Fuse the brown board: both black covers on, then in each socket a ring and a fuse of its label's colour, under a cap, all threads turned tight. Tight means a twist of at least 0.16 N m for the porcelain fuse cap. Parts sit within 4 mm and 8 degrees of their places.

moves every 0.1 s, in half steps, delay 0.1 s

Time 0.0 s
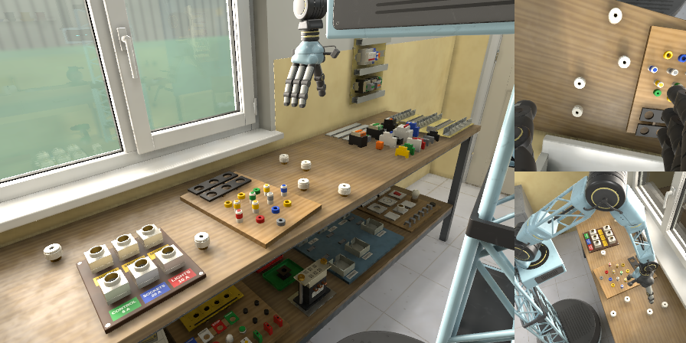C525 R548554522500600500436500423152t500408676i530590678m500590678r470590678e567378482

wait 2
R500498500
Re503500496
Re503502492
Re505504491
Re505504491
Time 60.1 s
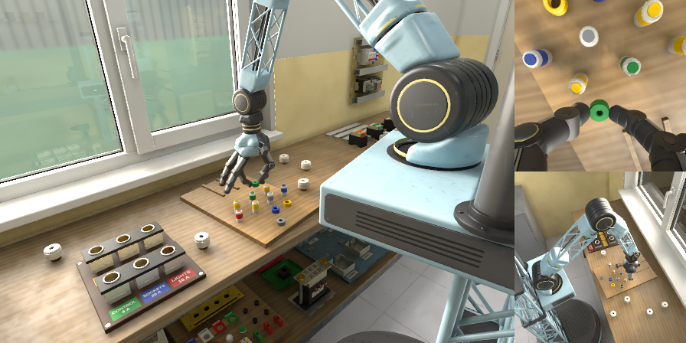C525 R497616491500600501408500462022t500475676i530609669m500520678r470608669e534445459

R447456428498502500500i500493504r500495503
R435478413i500494503r500495503
R433490410500502500500
R433498410500502500500
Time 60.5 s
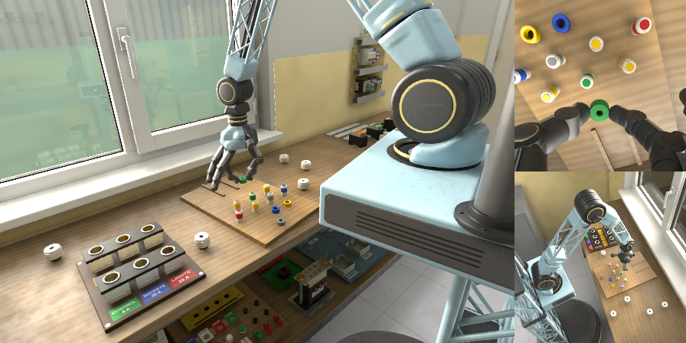C525 R485607476500600500407500463022t500475676i530601673m500520678r470602673e533437447

R433500410
R435500411498502500500
R435500411
R433500410500502500500
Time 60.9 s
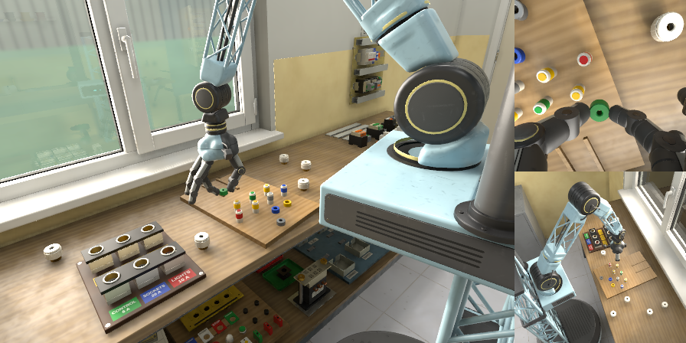C525 R471607457500600500407500464022t500475676i530600674m500520678r470600674e523437436

R433500410
R433500410500502502500e458506440
R435500411498504502500
R435500411
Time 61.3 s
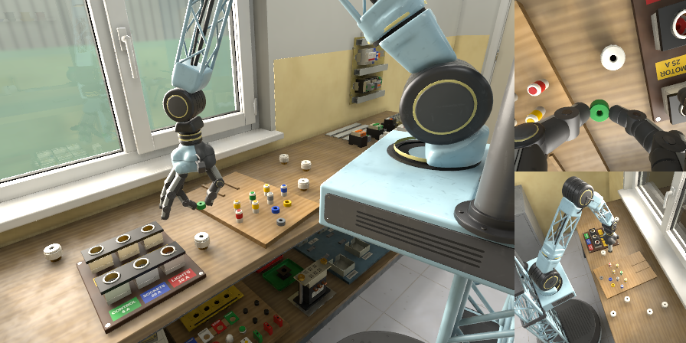C525 R457607437500600500406500466022t500475676i530600674m500520678r470600674e513438423

R433500412500502500500
R433500410
R433500410500502502500
R435500411500502502500
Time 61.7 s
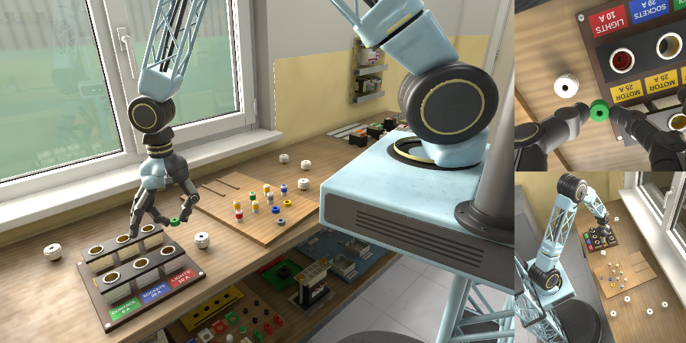C525 R442607418500600500406500467022t500475676i530600674m500520678r470600674e505441411

R435500411
R433500410500502500500
R433500412
R437500415
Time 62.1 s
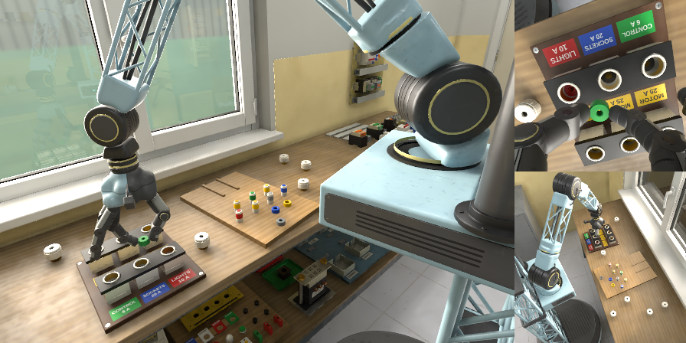C525 R428607399500600500405500469022t500475676i530600674m500520678r470600674e498445400

R442500420498502502500
R456500438
R471498460
R485498480
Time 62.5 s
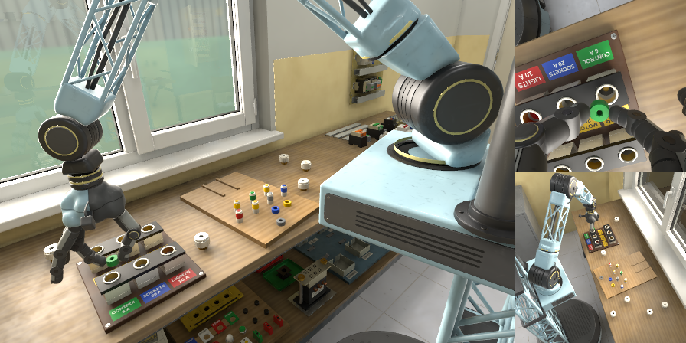C525 R416607383500600500405500470022t500475676i530600674m500520678r470600674e492451390

hold
hold
hold
R500510502
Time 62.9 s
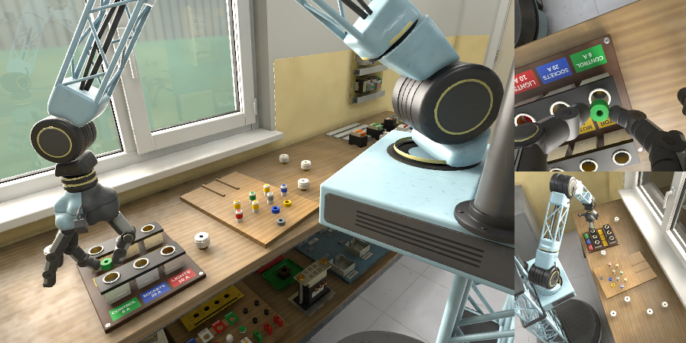C525 R416607382500600499405500470022t500475676i530600674m500520678r470600674e492451389

R500522502
R500532502
R500532502
R502528500502500500500
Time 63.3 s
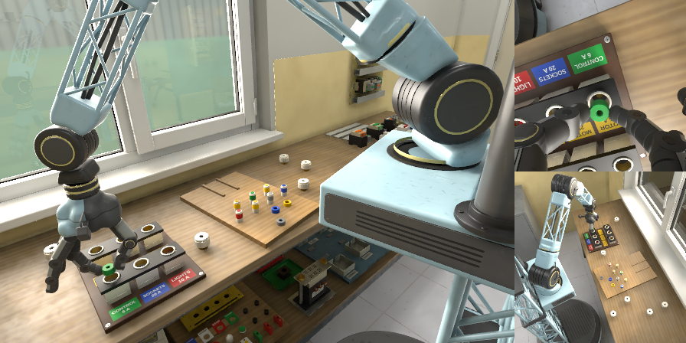C525 R416612382500600499405500470022t500475676i530600674m500520678r470600674e490454389

R502520500
hold
R500502502
hold
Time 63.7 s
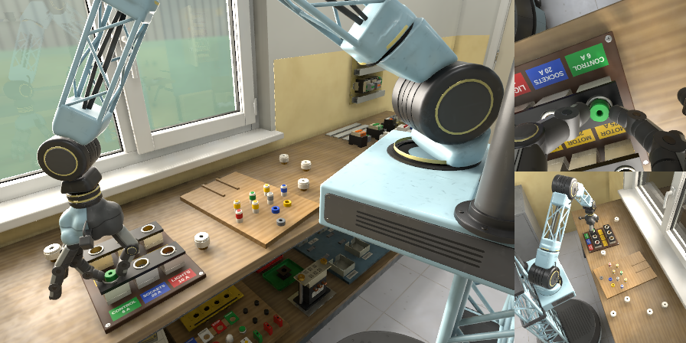C525 R416616382500600500405500470022t500475676i530600674m500520678r470600674e488456389

R500500500
Rt500504499m500494498
Rt500501500m500498500
R500500500500498500500t500499500m500501500
hold
Rt500499500m500501500
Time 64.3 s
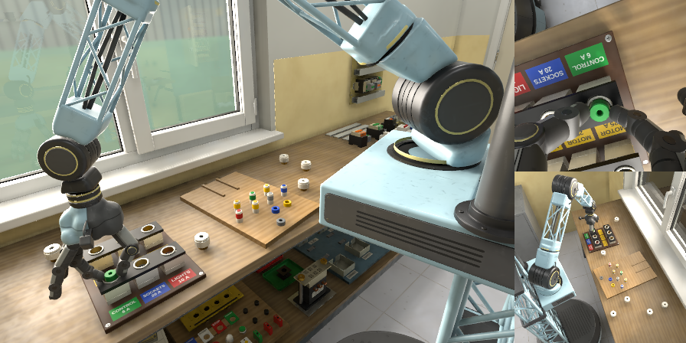C525 R416616382500600500405500469023t500475676i530600674m500521678r470600674e487456389

Rt500498500
Rt500496500m500503500
Rt500494500i500508496m500506500r500508496
R502496502t500493500i500515491r500515491
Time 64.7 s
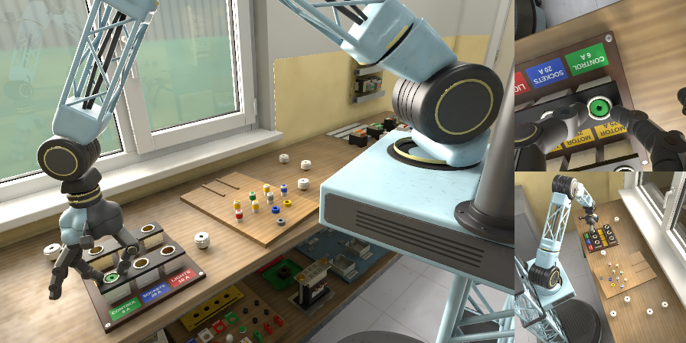C525 R416616382500600500405500469028t500472676i530600673m500523678r470600673e487456389

R505484505500502500500i500518488r500516490
R515468510500504500500t500499500i500516489r500515489
R538462529500510500500t500502500i500511492r500511491
R564466551500516500500i500506495
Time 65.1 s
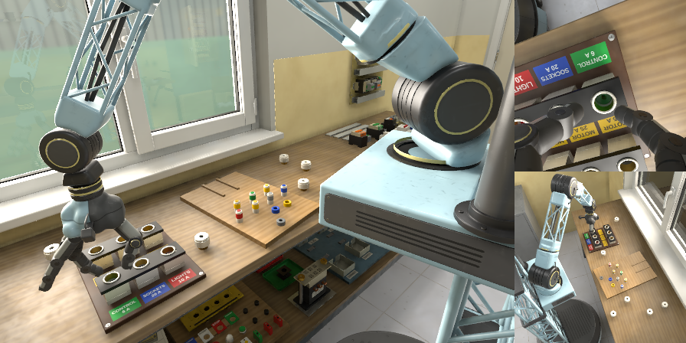C525 R420611385500600500404500473037t500468676i530622660m500528678r470620661e492451390

R580478567500520500500i500503498r500504496
R587488570498524498500i500502498
R589494570498526498500i500503497
R589498570500528498500
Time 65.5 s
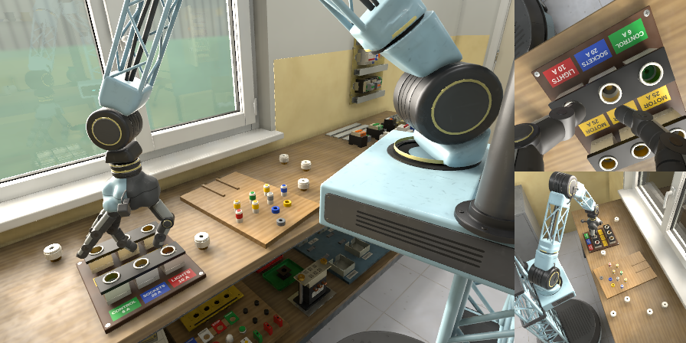C525 R435608398499600500401499487035t500470676i530624658m500528678r470624657e499444395

R591500571500528498500r500501500
R589500570500528498500
R589500570500530498500
R589498570500532498500
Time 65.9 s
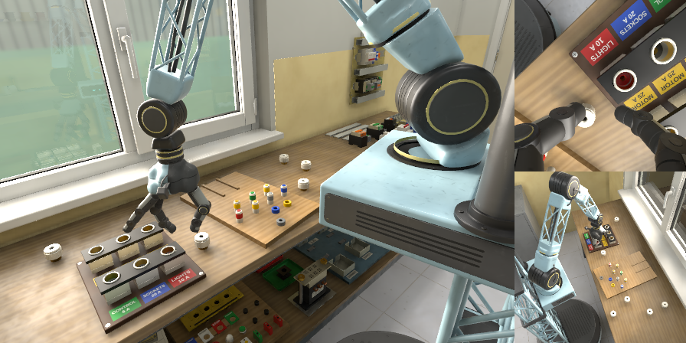C525 R454608413500600500400500508035t500470676i530625657m500528678r470625656e507437402

R587498570502532500500
R587500572502530500500
R589500570500530498500
R589500570500530498500
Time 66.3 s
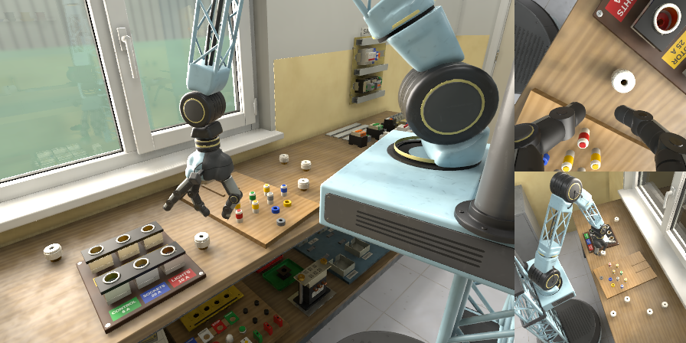C525 R476608430499600500406499534035t500470676i530625657m500528678r470625657e517432412

R589500570500528498500
R589500570500528498500
R589502570500526498500
R587504570500524500500
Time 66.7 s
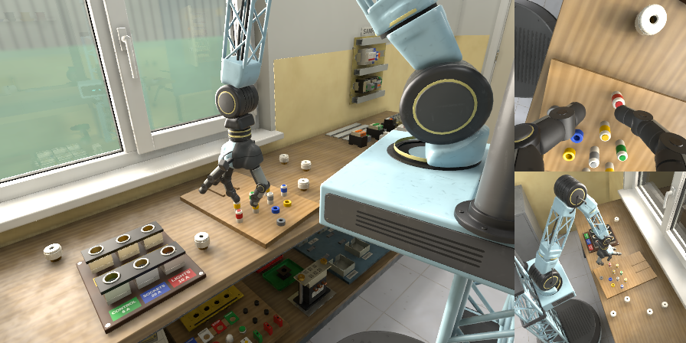C525 R495608445500600500415500552035t500470676i530625657m500528678r470625657e525429423

R586506566500522500500
R578512563500520498500
R558518546500514498500
R534520529502508498500
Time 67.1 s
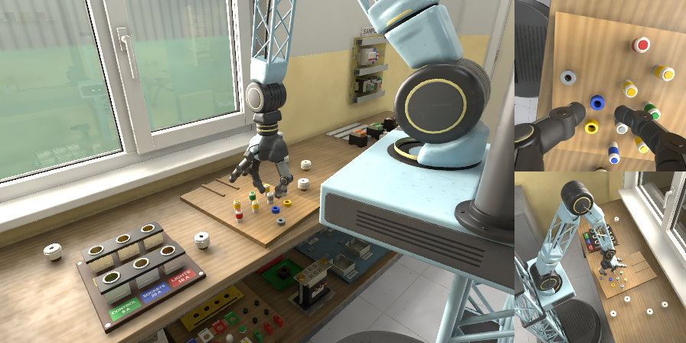C525 R511610458500600499423500564035t500470676i530625657m500528678r470625657e533430435

R517514512
hold
R500500500500500500500
hold
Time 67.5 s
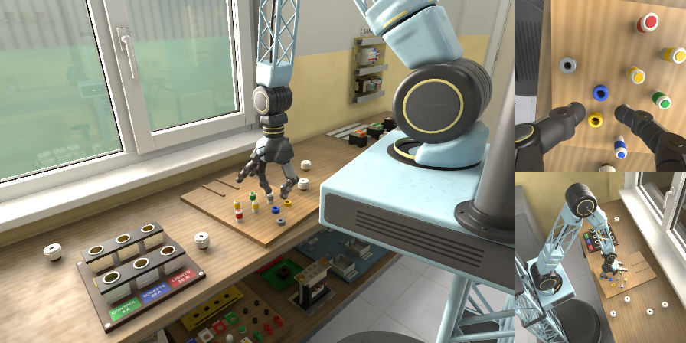C525 R513612459500600500424500565035t500470676i530625657m500528678r470625657e532431437

hold
R496512497
R497528496
R496548497
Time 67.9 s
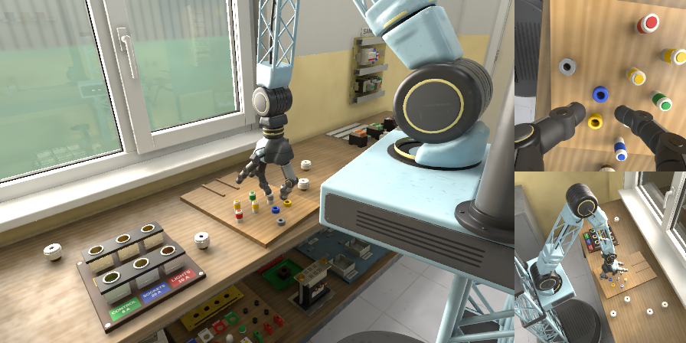C525 R513614459500600500424500565035t500470676i530625657m500528678r470625657e532432438

R498558498
R500552498
R500536498
R500518500
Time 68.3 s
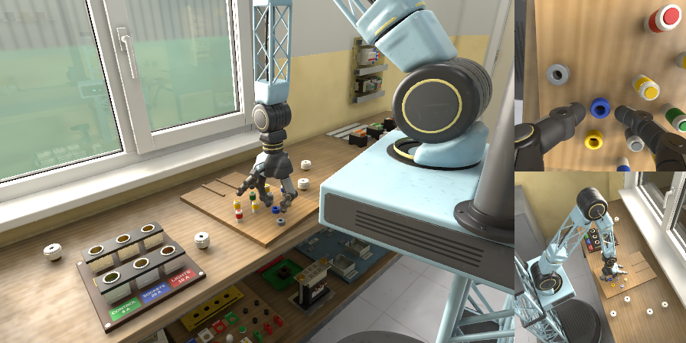C525 R512625459500600500424500565035t500470676i530625657m500528678r470625657e525440445

hold
hold
R502500500t500502500m500498500
R502500500500498500500t500505500m500495500
Rt500505500
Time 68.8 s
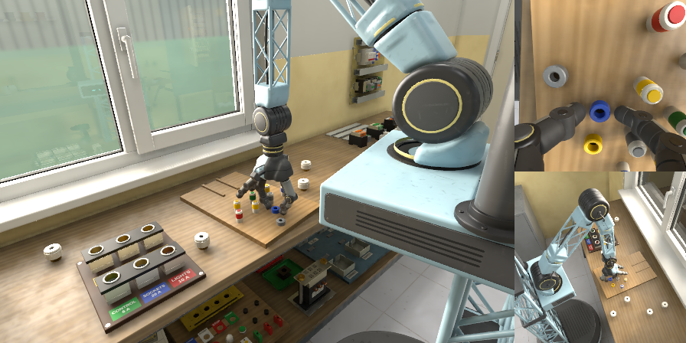C525 R512626459500600500424500565034t500470676i530625657m500527678r470625657e523442447

Rt500505500m500495500
Rt500505500m500495500
Rt500505500m500495500
Rt500501500m500499500
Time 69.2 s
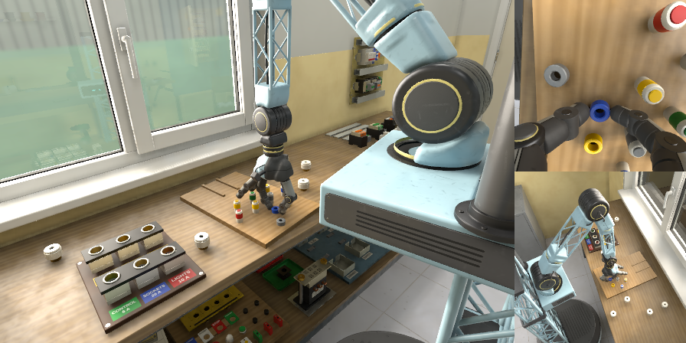C525 R513626459500600500423500564024t500475676i530625657m500522678r470625657e524442447

Rt500503499i500497503m500495498r500499501
Rt500505498i500493506m500492497r500494505
Rr500491507
R500498500t500506498i500492506m500492498r500491507
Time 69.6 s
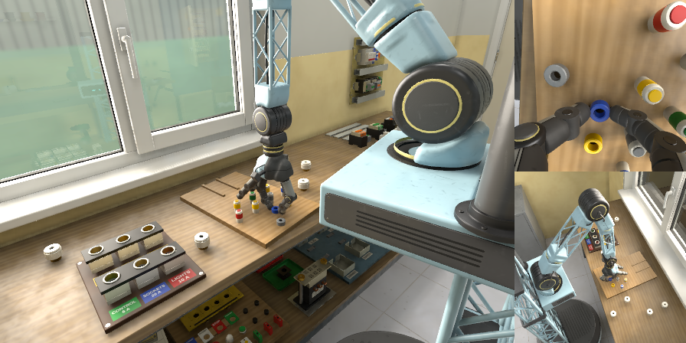C525 R513626459500600500423500564022t500476676i530621660m500521678r470621660e524442447

R500484500i500492506r500492506
R500466498i500492506r500492505
R497440496i500492505r500492505
R487424490i500492505r500492505
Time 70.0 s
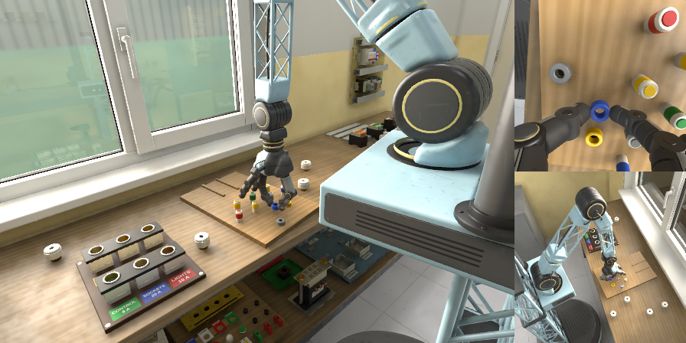C525 R512619458500600500424500564022t500476676i530611668m500521678r470609668e528436442

R460432470i500493504r500492505
R436454451i500493504r500493504e486472411
R419476439
R416488434500498500500
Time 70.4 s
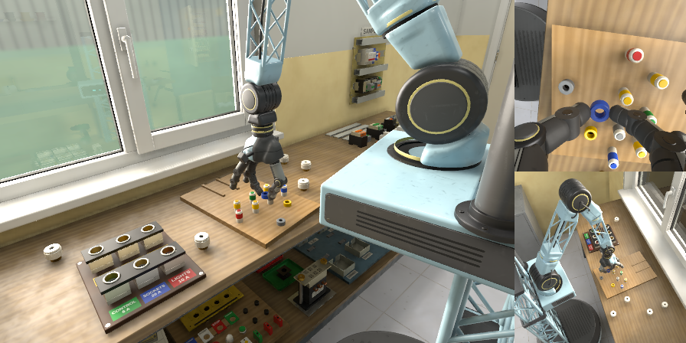C525 R503608451500600500424500564022t500476676i530603672m500521678r470602673e529429428

R416494434
R416498436
R416502434
R418502435500498500500
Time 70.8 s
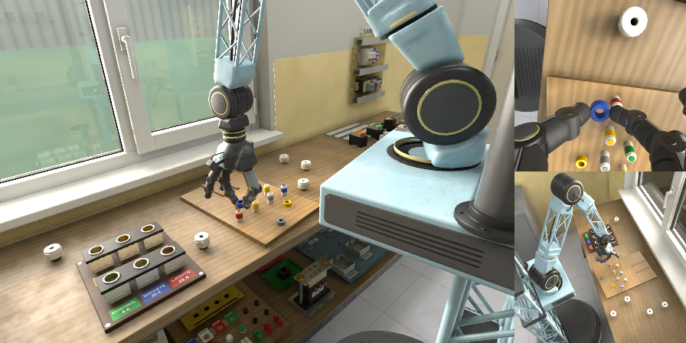C525 R485607437500600500423500564022t500476676i530601673m500521678r470601673e520430414

R416500434
R416498434
R416500434
R418500437
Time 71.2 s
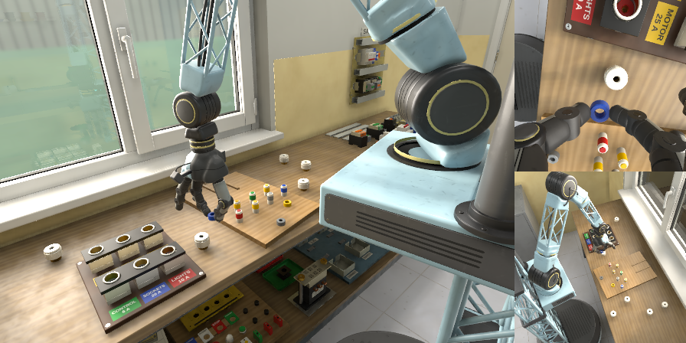C525 R467607423501600500423500563022t500476676i530601673m500521678r470601673e512433402

R418500437
R416500434500498502500
R416500434
R418500435
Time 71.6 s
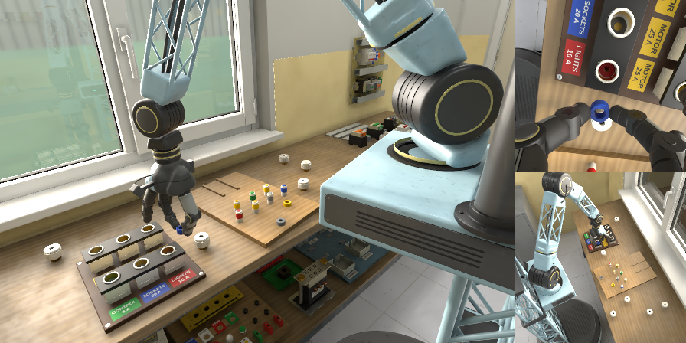C525 R449607409500600500422500563022t500476676i530601673m500521678r470601673e505438391

R419500439
R427500444
R445500456
R464500471
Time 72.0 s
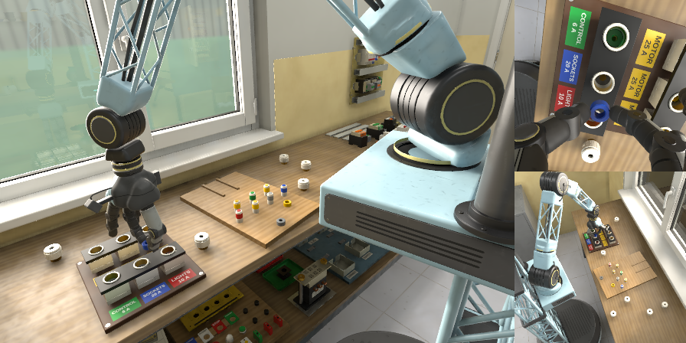C525 R432607396501600501422500563022t500476676i530601673m500521678r470601673e499444382

R482500487
hold
hold
hold
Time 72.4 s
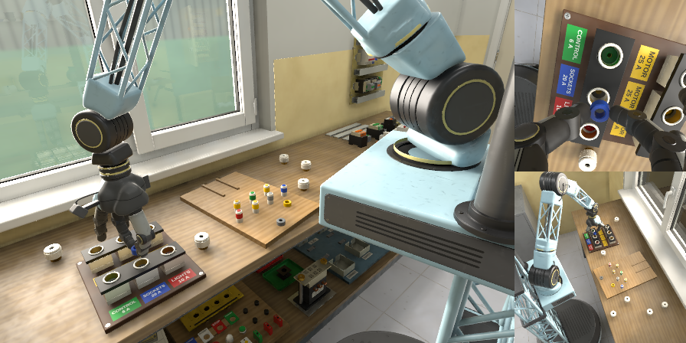C525 R429607393500600500422500563022t500476676i530601673m500521678r470601673e497446379

hold
hold
R502510498
R503520496
R501532496
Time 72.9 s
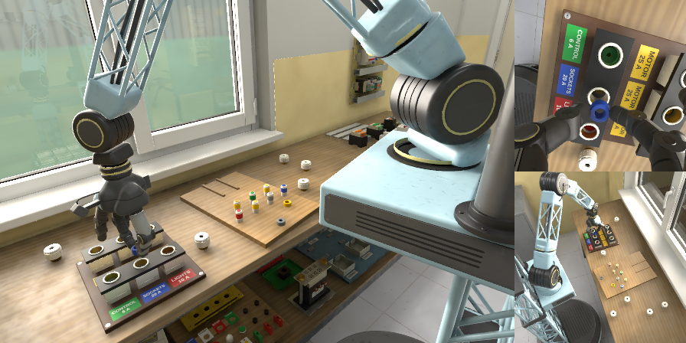C525 R429609393500600500422500563022t500476676i530601673m500521678r470601673e496447380

R500534498
R502530500
R500520500
hold
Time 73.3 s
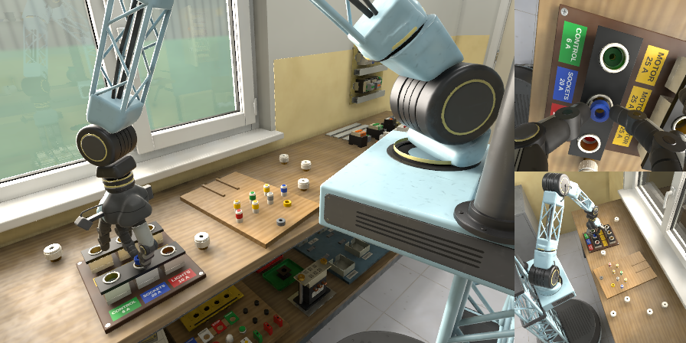C525 R429615393500600500422500563022t500476676i530601673m500521678r470601673e493450380

hold
R502500500
hold
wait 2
R500500500500498500500t500503499m500496498
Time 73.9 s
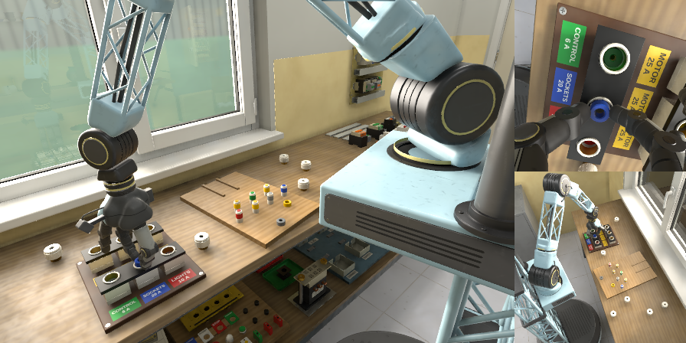C525 R429616393500600500422500563022t500476676i530601673m500521678r470601673e492451380

R500500500500496500500t500499500m500499500
Rm500501500
Rt500499500
Rt500499500m500501500
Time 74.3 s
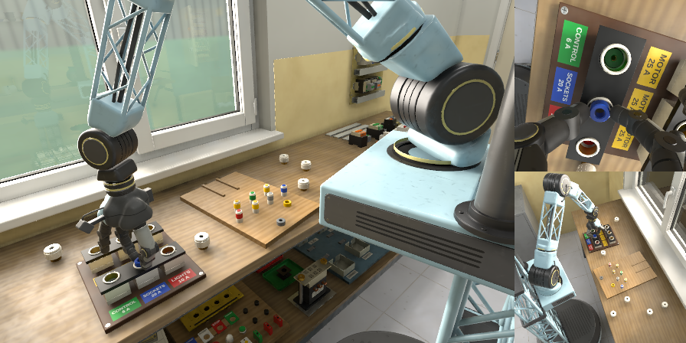C525 R429616393500600500421500561024t500475676i530601673m500522678r470601673e492451380

Rt500498500m500501500
Rt500494500i500502499m500506500r500502499
R502496502t500493500i500512493m500507500r500512493
R505484505500502500500t500496500i500516490m500505500r500516490
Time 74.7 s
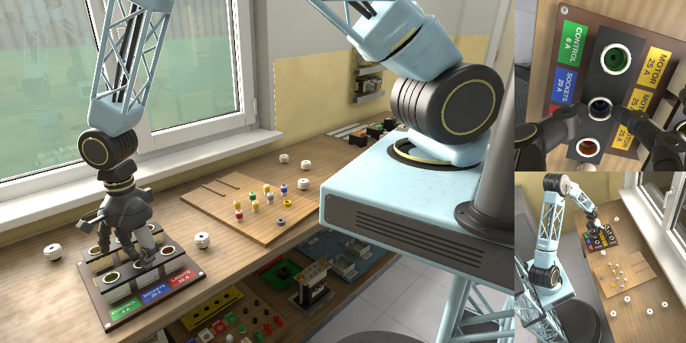C525 R429616393500600500421500561030t500472676i530602673m500525678r470602673e492451380

R513470510500506500500t500499500i500516489r500516489
R536462529500514500500i500512490r500513490
R560466548500522500500i500508493r500509493
R578476563498528500500i500505495r500506495e537460523
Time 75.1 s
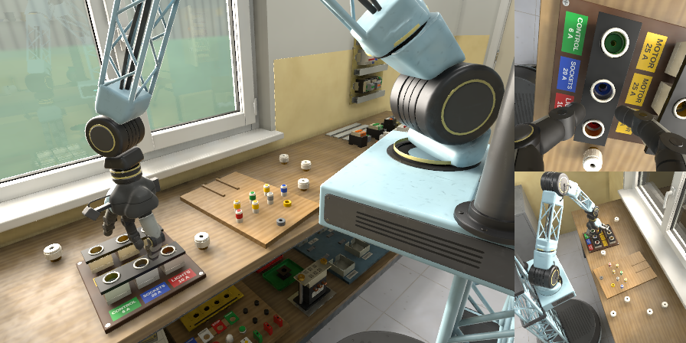C525 R434610397500600500426499567036t500469676i530620661m500529678r470620661e497446381

R583488570498532500500i500503497e532466529
R585496570500534498500e530472532
R587498570500536498500r500503498
R588498568500538498500
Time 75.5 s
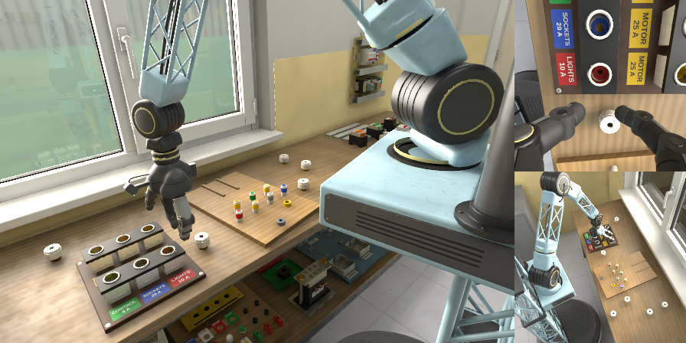C525 R452608411500600500444500583036t500469676i530624657m500529678r470622660e504439388

R587500570500540498500r500502498
R587500570500540498500r500501499
R585500570502540500500
R587500570502540500500
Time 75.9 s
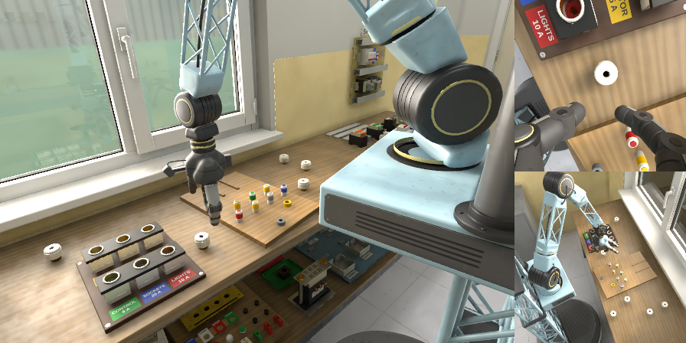C525 R471608426500600499471500596036t500469676i530624657m500529678r470625657e510434397

R586500568500542498500
R585500570500542498500
R587500570500540498500
R587498570500538498500
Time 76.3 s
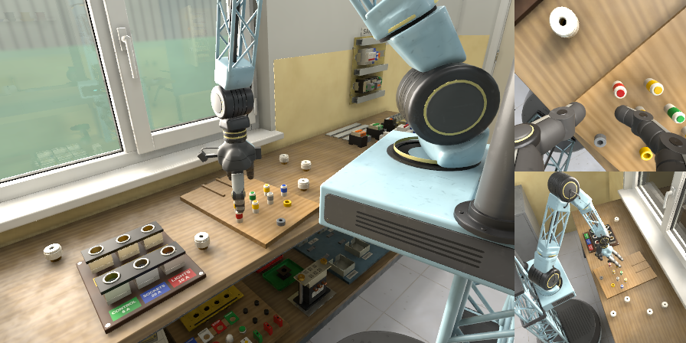C525 R489608441500600500501500600036t500469676i530624657m500529678r470625657e516431407

R585500570500538500500
R586502568500536500500
R588504568500532498500
R584508566500528498500
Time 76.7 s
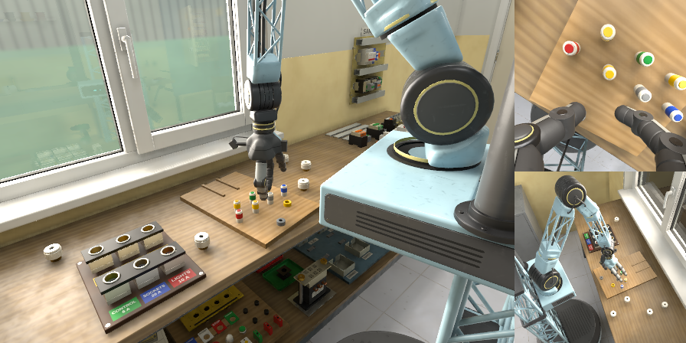C525 R508608456499600499528501596036t500469676i530624657m500529678r470625657e524430420

R575512560502524498500
R556518546502518498500
R535520527500512498500
R515514512
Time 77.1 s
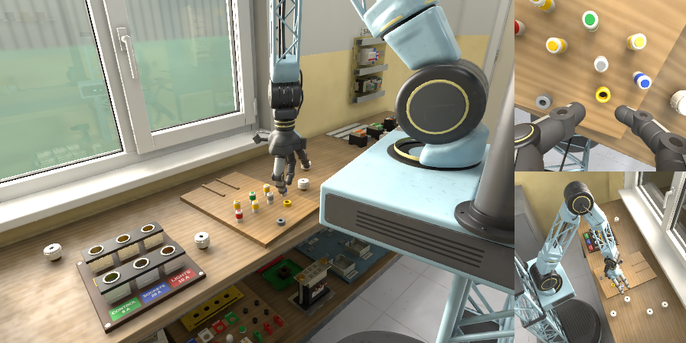C525 R522611467500600500544500590036t500470676i530624657m500529678r470625657e530431433

hold
hold
hold
R497512496
